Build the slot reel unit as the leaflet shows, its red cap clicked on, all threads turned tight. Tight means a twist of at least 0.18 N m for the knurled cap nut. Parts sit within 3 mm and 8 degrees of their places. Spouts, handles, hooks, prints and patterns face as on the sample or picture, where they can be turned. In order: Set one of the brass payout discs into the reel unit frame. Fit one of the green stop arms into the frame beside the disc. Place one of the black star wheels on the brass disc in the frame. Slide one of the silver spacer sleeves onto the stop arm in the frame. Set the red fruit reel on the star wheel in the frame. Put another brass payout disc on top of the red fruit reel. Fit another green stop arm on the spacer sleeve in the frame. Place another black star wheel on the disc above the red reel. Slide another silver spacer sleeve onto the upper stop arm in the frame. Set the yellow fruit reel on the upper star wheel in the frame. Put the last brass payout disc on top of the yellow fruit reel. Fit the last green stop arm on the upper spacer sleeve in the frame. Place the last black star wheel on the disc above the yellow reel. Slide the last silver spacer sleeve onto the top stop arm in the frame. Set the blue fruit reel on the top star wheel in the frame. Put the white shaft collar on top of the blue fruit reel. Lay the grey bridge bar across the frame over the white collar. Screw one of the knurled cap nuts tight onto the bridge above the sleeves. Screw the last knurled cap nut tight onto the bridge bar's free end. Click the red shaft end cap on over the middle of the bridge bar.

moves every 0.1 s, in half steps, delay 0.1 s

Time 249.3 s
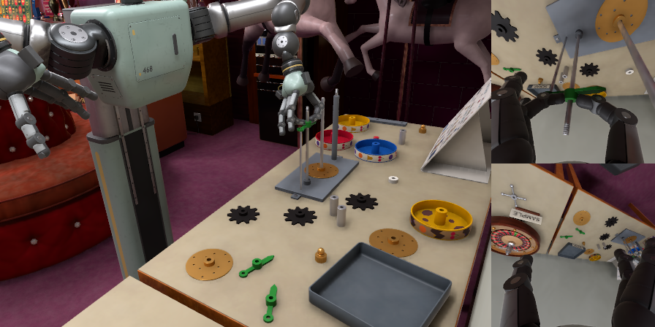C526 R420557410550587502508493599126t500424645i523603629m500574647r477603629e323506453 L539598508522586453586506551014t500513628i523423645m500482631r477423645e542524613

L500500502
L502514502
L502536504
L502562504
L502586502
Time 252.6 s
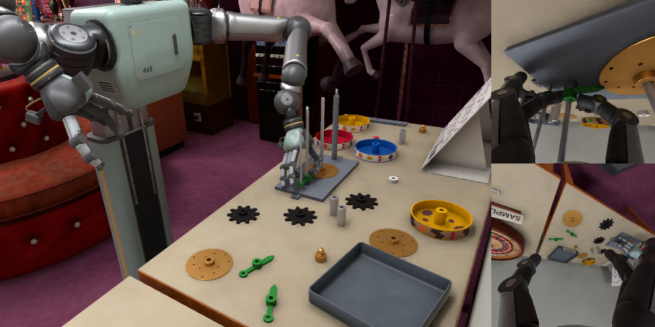C526 R435572424549587505502493600100t500439646i523603629m500557647r477603629e326512444 L539640509522586454585506552019t500515628i523423645m500478632r477423645e543549610

R563564561500492500500t500506500m500489500 L498448502i500486492m500495499r500483491
R561564559498492500500t500507500m500489496 L498430502i500483490m500498500r500484490
R561568561498492500500t500508500m500489492 L498408500t500504500i500486491m500501499r500486490
R563566561500492498500t500509499m500489487 L498392500i500492494m500502500r500490493e502442500
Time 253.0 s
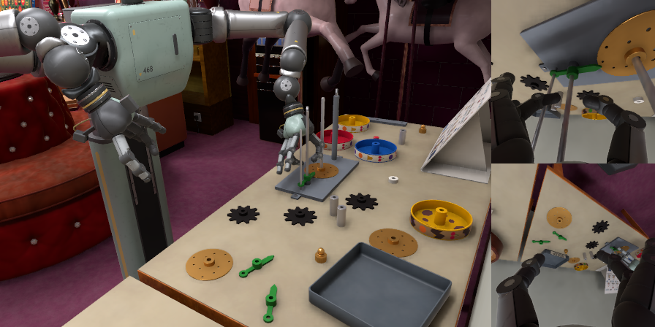C526 R449587437549587508496493600079t500446645i523603629m500543645r477603629e337523430 L539627509522586454585506552031t500523629i523407636m500474631r477406636e543544611

R563566561500494500500t500509498m500490488 L498382502i500493495e498428502
R561566561500494500500t500509495m500490492e606620453 L498376502i500495496m500501500r500496497
R561564561500492500500t500509492m500491496e601596470 L498380502
R559564561498492500500t500509489m500497499e598570480 L498388502
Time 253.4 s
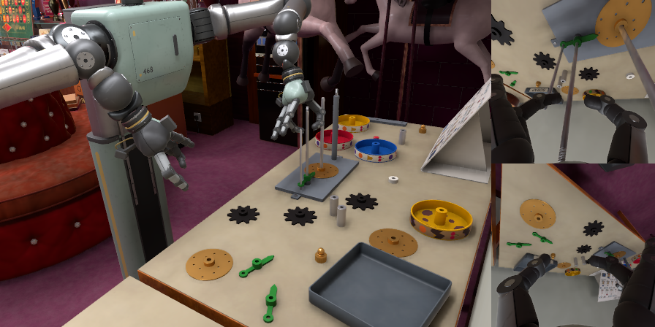C526 R463602450549586511491492599056t500456643i523603629m500529631r477603629e358548417 L539601508522586454585506552031t500525629i523398630m500476631r477398629e542529612

R561566561498492500500t500510488m500497500e595558486 L498408502
R563566559500492500500t500510491m500498500e597550494 L500424504
R561566559500492500500t500508495e592554504 L513444511
R559566559498494500500t500503502m500497499e585560511 L528464524
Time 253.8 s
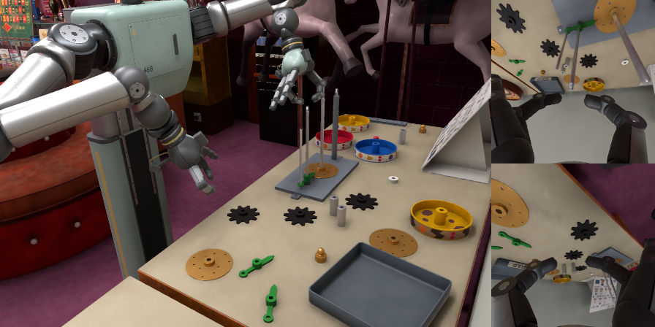C526 R477616463548587514484493598039t500469629i523603629m500525631r477603629e379561414 L540582509522586454585506552031t500525629i523398629m500476631r477397629e540518613

R554564555498494500500t500502502i500496503m500487494r500496503e575560520 L549474540
R546558548500494500500t500496500i500499500m500500499r500499500 L566478554
R529554533t500500498i500501499m500503501r500501499 L581480567
R513548517500498498500t500502498m500505502 L590482576500498500500
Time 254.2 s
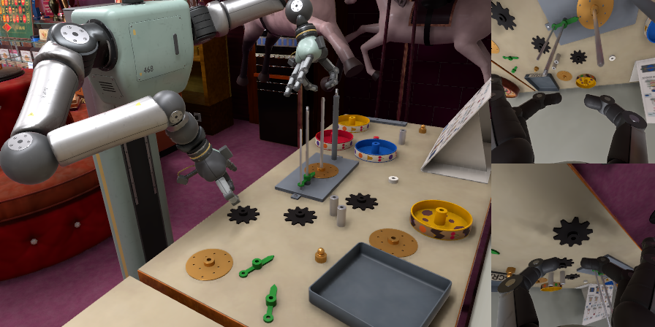C526 R489630474547587516480493598032t500470630i523600631m500520628r477600631e395574418 L552577518522586454585506552031t500525629i523398629m500476631r477397629e538518623

R501534506t500504499m500503501 L594490576500488500500
R498522500 L594504574500476500500
R498510498m500501501 L592520574500460500500
L590536574500446500500
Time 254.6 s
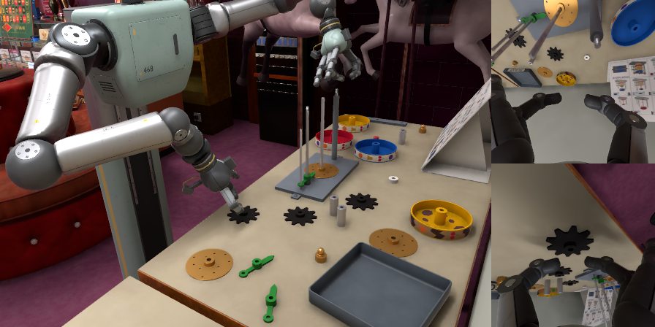C526 R490637475548586516480493598033t500473629i523603629m500524630r477603628e395579420 L573576535527586457578507563031t500525629i523398629m500476631r477397629e533523635

L586548571500436500500
L583554565500432500500e507506489
L585556565500430500500
L585554563500428498500
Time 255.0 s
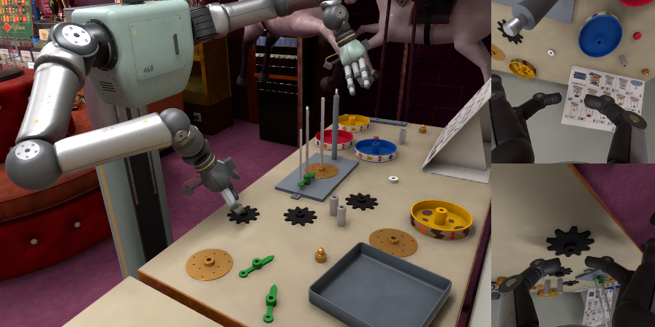C526 R490637475548586516480493598033t500473629i523603629m500524631r477603629e395579420 L593587551543587474539508592031t500525629i523398629m500476631r477397629e533527637

L577552559502434498500
L570548554500440500500
L560540547500448500500
L547530536500460498500
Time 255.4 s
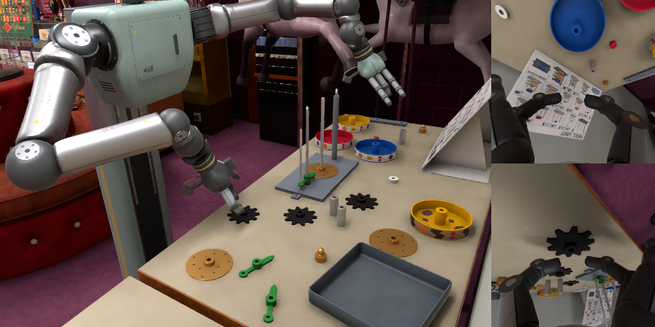C526 R490637475548586516480493598033t500473629i523603629m500524631r477603629e395579420 L611599565550587497492507599031t500525629i523398629m500476631r477397629e536529630

L530518523500472498500
L517510513500482498500
L507504507
hold
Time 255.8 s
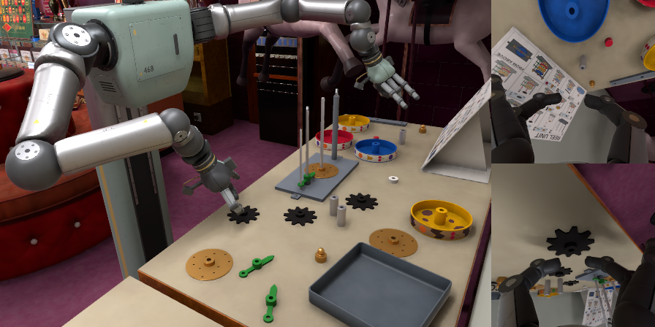C526 R490637475548586516480493598033t500473629i523603629m500524631r477603629e395579420 L618603570550586507474507596031t500525629i523398629m500476631r477397629e539531624

L496498500500500500500
hold
R498500500
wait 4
R496500498 L496496498
hold
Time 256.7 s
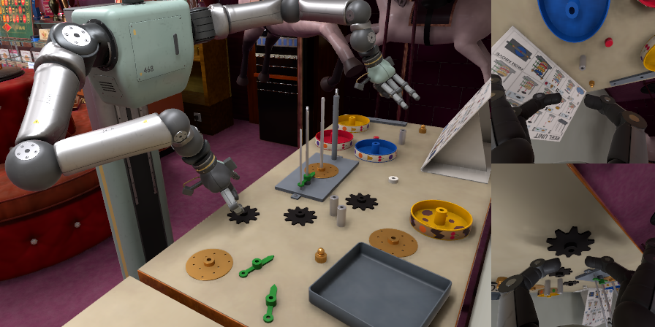C526 R490637475548586516480493598033t500473629i523603629m500524631r477603629e394579420 L617603570550586507474507596031t500525629i523398629m500476631r477397629e539531624

hold
R498498500
hold
R504506502
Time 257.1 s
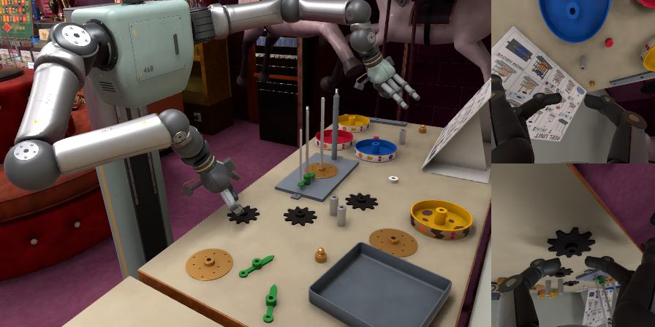C526 R490638475548586516480493598033t500473629i523603629m500524631r477603629e394579420 L617603569550586507474507596031t500525629i523398629m500476631r477397629e539531624

R512522503
R512532503498500500500
R508530503
R502522502500500500500
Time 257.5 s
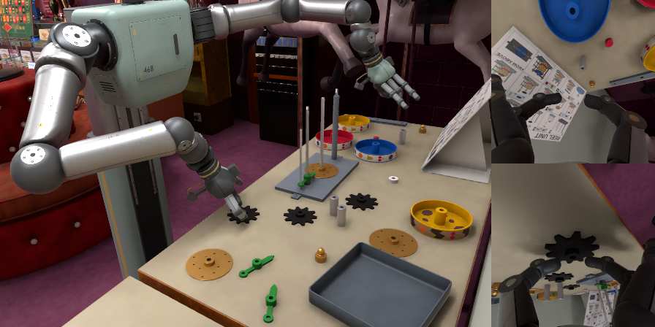C526 R492643475548586516480494598033t500473629i523603629m500524631r477603629e395581422 L617603569550586507474507596031t500525629i523398629m500476631r477397629e539531624

R498510500
hold
Rt500500501
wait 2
Rt500503501m500496500
Rt500504501m500495500
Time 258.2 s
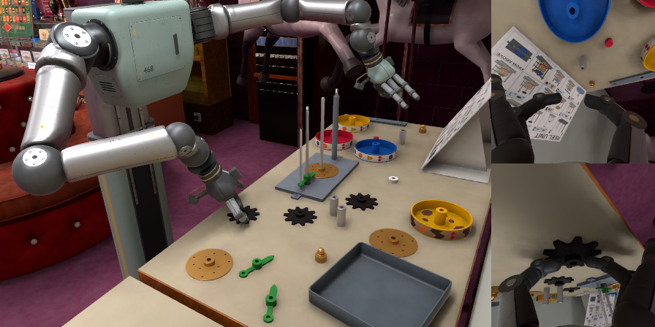C526 R493645475548586515480494598033t500474628i523603629m500524631r477603629e395583422 L617603569550586507474507596031t500525629i523398629m500476631r477397629e539531624

Rt500504501m500495500
Rt500504501m500495500
Rt500503500m500495500
Rt500503500m500500499
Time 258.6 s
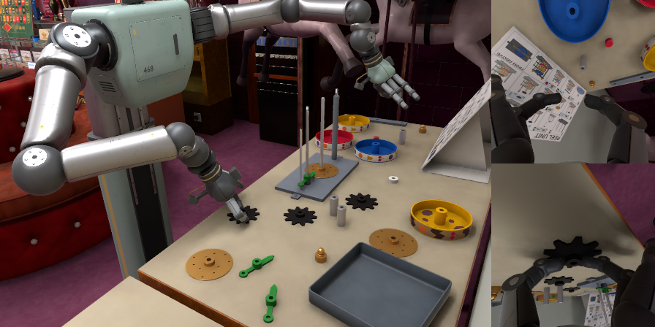C526 R493644475548586515480494598024t500478629i523603629m500519631r477603629e395583422 L617603569550586507474507596031t500525629i523398629m500476631r477397629e539531624

Rt500503500m500501499
Rt500503500
Rt500504500
Rt500502499i500499501m500494498r500499501
Rt500508495i500495504m500483491r500495504
Rt500513492i500494505m500474484r500494505
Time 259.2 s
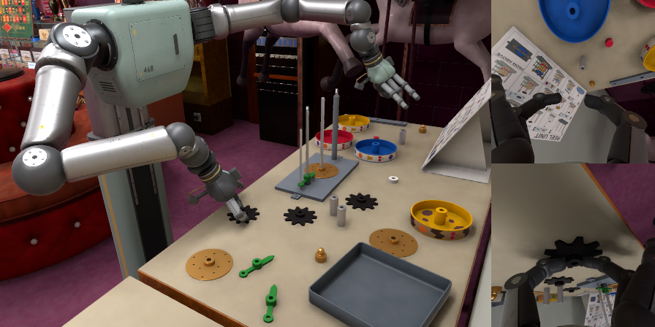C526 R493645475548586515480494598021t500482628i523603629m500520630r477603629e395583422 L617603569550586507474507596031t500525629i523398629m500476631r477397629e539531624

Rt500515491i500494505m500473482r500494505
Ri500494505m500474484r500494505
Rt500517490i500494505m500472482r500494505
Ri500493505m500472481r500493505
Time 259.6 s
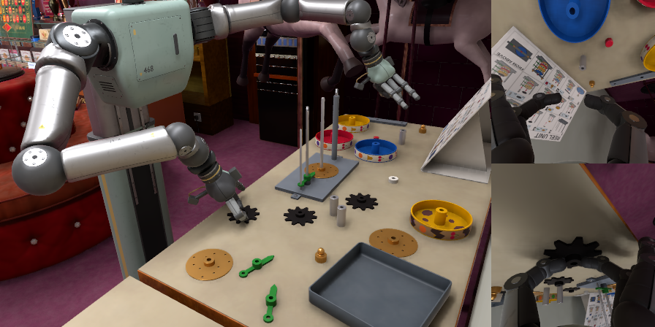C526 R493645475548587515480494598019t500482628i523596634m500518630r477596634e395583422 L617603569550586507474507596031t500525629i523398629m500476631r477397629e539531624

Rr500493504
R498494498i500493504r500493504
R498482498i500493504r500493504
R502464502t500517489i500493504r500493504
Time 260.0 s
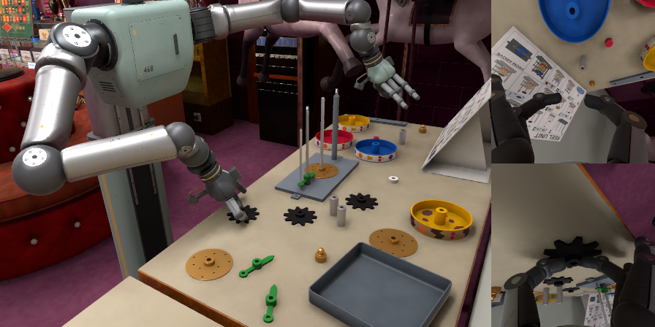C526 R492644475547587516480493598019t500481629i523593636m500518631r477588640e395582422 L617603569550586507474507596031t500525629i523398629m500476631r477397629e539531624

R505446508i500493504r500493504
R514432521i500493504m500473481r500494503
R527422538e581466495
R536418549500502500500i500494503r500497501e603438490
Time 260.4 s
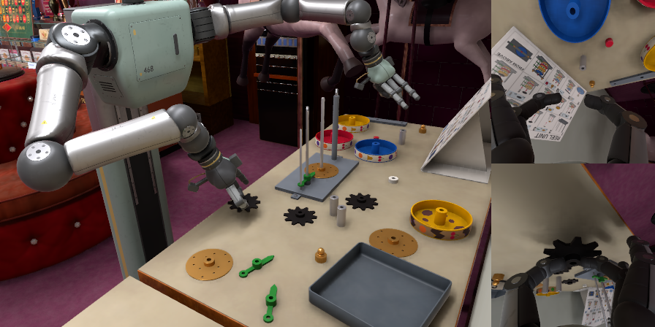C526 R494634477548586516480493598019t500481629i523585641m500517630r477580644e401579421 L617603569550586507474507596031t500525629i523398629m500476631r477397629e539531624

R540416553i500495503e611412493 Le503494492
R540418555e608398501
R538416555500502500500e601390510 L496496500
R538414555e591382518
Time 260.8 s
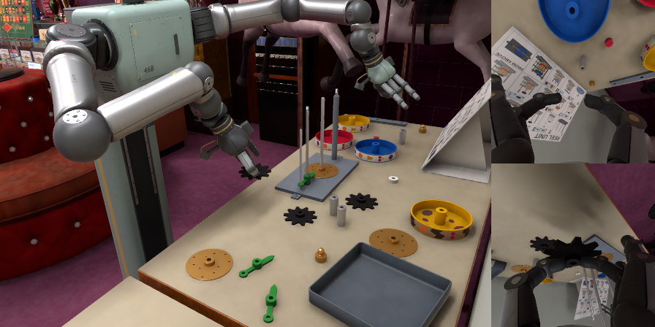C526 R502617489548586515480493598019t500481629i523579645m500517630r477577645e424562420 L618603569550586507474507596031t500525629i523398629m500476631r477397629e539530624

R540414555e580374527
R540414553e567370538
R538416551502502498500e551374544
R538414553502502498500e542390550
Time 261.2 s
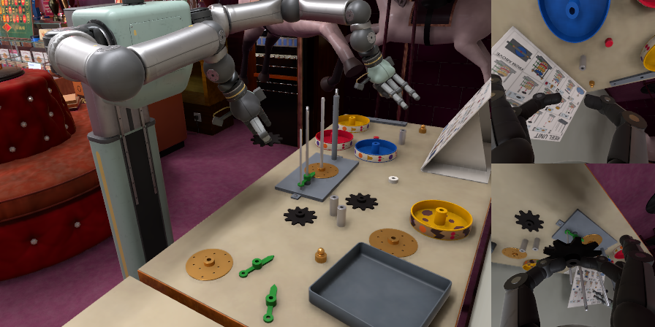C526 R511599501547587515481494598019t500481629i523578645m500517630r477577645e442534427 L617603570550586507474507596031t500525629i523398629m500476631r477397629e539530624

R538414553e540420553
R544418554e539438557
R554428553e535434563
R564440549500502498500e535444567
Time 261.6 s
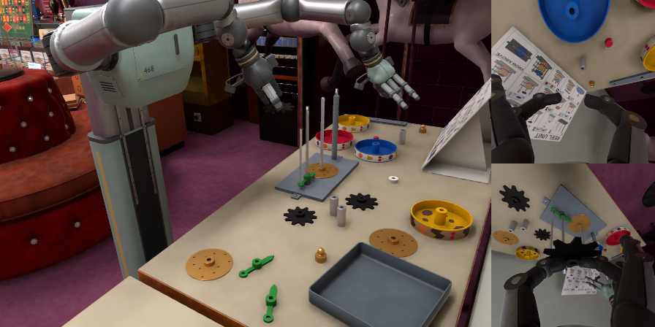C526 R520581514548587515482493598019t500481629i523578645m500517630r477577645e451514438 L617603569550586507474507596031t500525629i523398629m500476631r477397629e539530624

R577454544e540468570
R585472537e543490568
R590484530e543500568
R582494525500502498500e539506563
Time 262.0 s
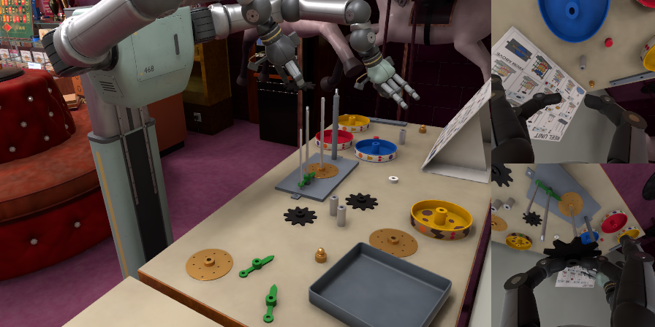C526 R537572524548587514483493598019t500481629i523578645m500517630r477577645e459506454 L617603570550586507474507596031t500525629i523398629m500476631r477397629e539530624

R569498520e532508555
R547506512e525514540
R526512506e516514523
R508510501
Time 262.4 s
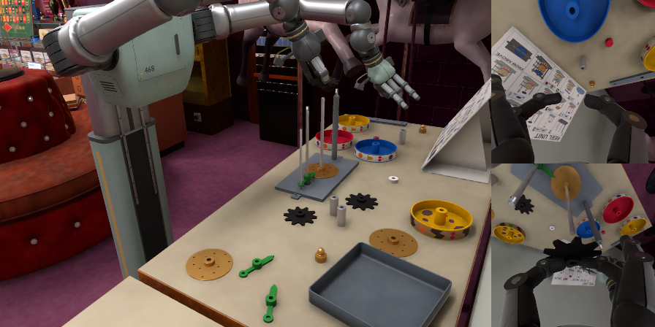C526 R553572529548587514484493598019t500481629i523578645m500517630r477577645e466507466 L617603570550586507474507596031t500525629i523398629m500476631r477397629e539530624

R500504498
Rt500518487m500474482
hold
hold
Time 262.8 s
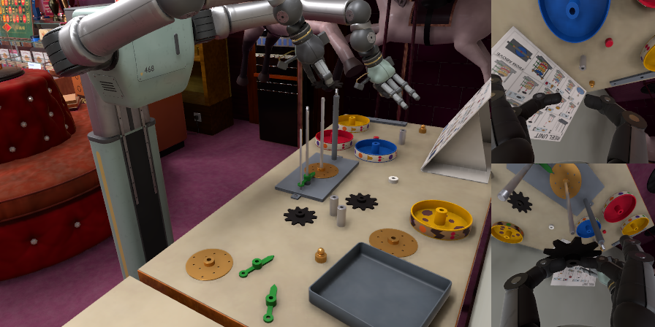C526 R555574529548586514484493598019t500481629i523578645m500517630r477577645e467508467 L617603569550586507474507596031t500525629i523398629m500476631r477397629e539530624

hold
hold
R494496500
hold
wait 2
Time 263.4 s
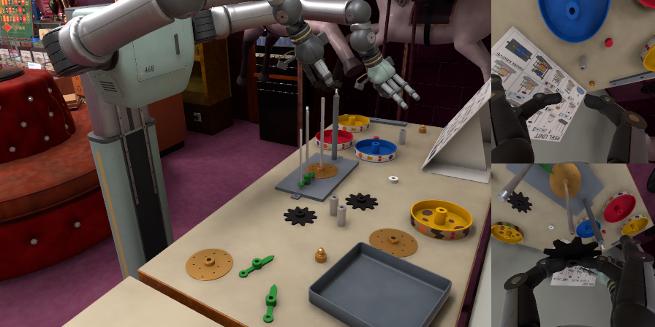C526 R554574529548586514484493598019t500481629i523578645m500517630r477577645e467508467 L617603569550586507474507596031t500525629i523398629m500476631r477397629e539530624

R490512499
R484526501
R482530503
R484524503
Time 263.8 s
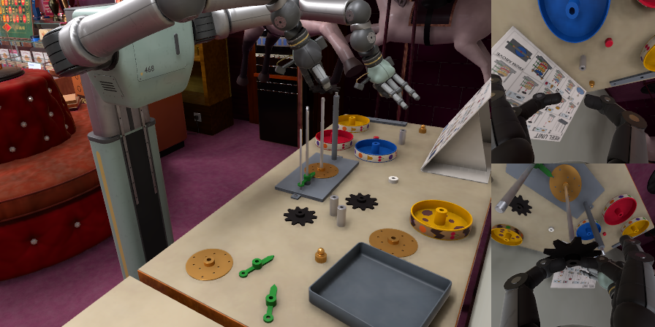C526 R553578530548586514484493598019t500481629i523578645m500517630r477577645e467510465 L617603570550586507474507596031t500525629i523398629m500476631r477397629e539530624

R490514503
hold
hold
hold
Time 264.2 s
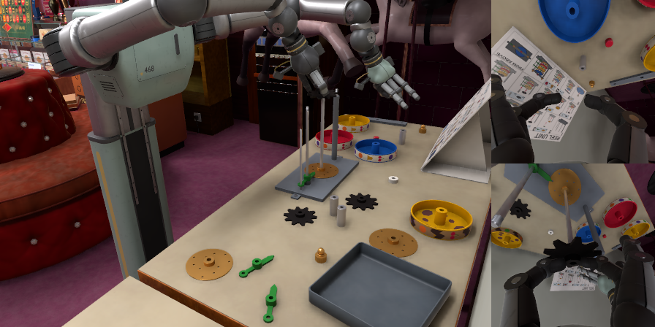C526 R551581530548586514484493598019t500481629i523578645m500517630r477577645e467512464 L617603569550586507474507596031t500525629i523398629m500476631r477397629e539530624

hold
R496500500
R498504500498500500500
R498506500496500500500
R498506500496500500500
R498508500
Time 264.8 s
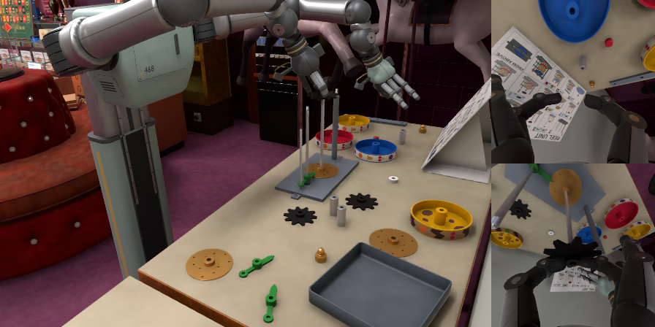C526 R552582530548587513484494598019t500481629i523578645m500517630r477577645e468512465 L617603569550586507474507596031t500525629i523398629m500476631r477397629e539530624

R496508500
R496506498
R496508500
R496508500
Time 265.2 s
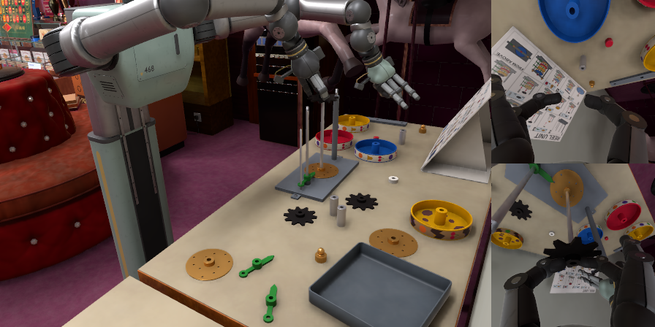C526 R552584530548587512484495599019t500481629i523578645m500517630r477577645e468513466 L617603569550586507474507596031t500525629i523398629m500476631r477397629e539530624

hold
R496498500
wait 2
R496502500t500517488m500473481
R496520500
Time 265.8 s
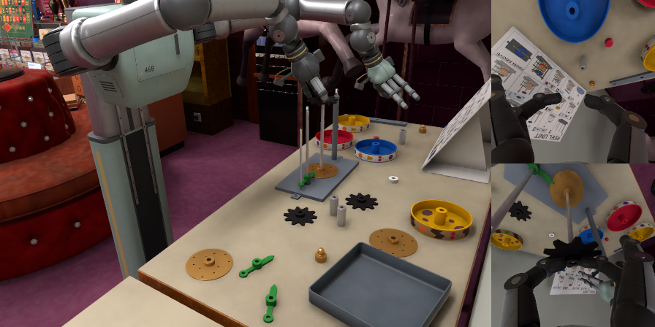C526 R552586530548587512484495599019t500481629i523578645m500517630r477577645e469514466 L617603569550586507474507596031t500525629i523398629m500476631r477397629e539530624

R496544500
R496572500
R496590500498500500500
R496598500
